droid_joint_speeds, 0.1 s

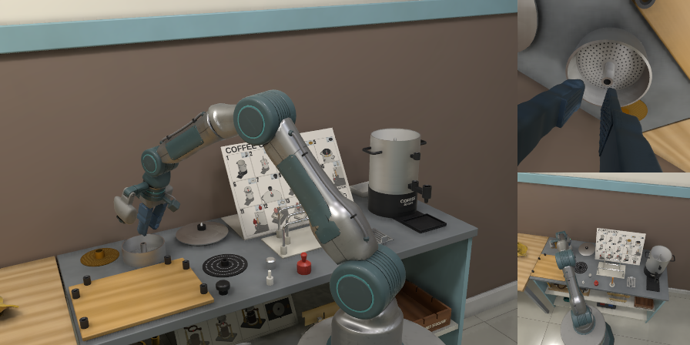R joints -30 32 87 0 36 0, 636 351 912, 35 21 -91, -51 86 0, 24. Torso joints 43. Base. Camera -759 573 1550, 87 -37 -33, -40 -91 -4

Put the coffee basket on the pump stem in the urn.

[-0.06, -0.04, 0.07, -0.04, -0.03, 0.09, 0.73, 0.000, 0.000, 0.000, 0.00]
